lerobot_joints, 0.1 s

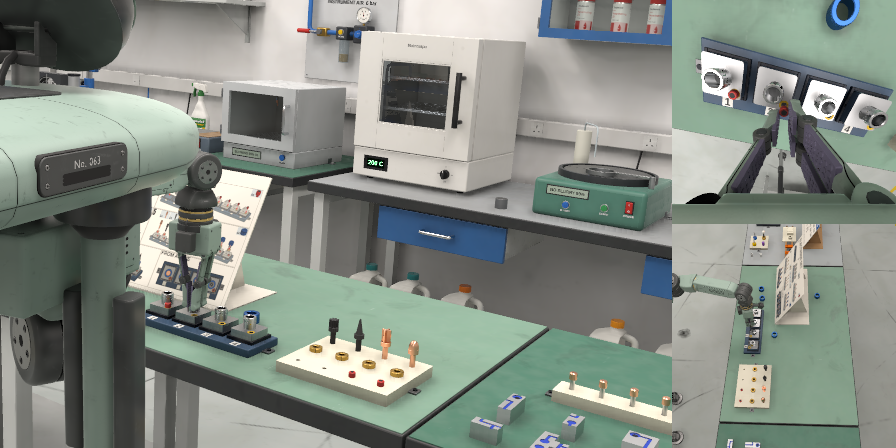R joints -56 104 88 84 77 93 -29, 782 131 72, 0 0 -100, 1 -100 0, 11. Torso joints 606. Base. Camera -605 -614 584, 92 31 -22, 34 -94 7
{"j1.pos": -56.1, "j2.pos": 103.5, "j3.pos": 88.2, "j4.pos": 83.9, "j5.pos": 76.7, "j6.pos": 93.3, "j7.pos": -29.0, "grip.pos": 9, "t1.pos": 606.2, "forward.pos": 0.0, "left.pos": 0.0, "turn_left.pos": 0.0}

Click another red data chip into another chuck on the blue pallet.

{"j1.pos": -56.1, "j2.pos": 103.4, "j3.pos": 88.4, "j4.pos": 84.1, "j5.pos": 76.9, "j6.pos": 93.0, "j7.pos": -29.2, "grip.pos": 0, "t1.pos": 606.3, "forward.pos": 0.0, "left.pos": 0.0, "turn_left.pos": 0.0}
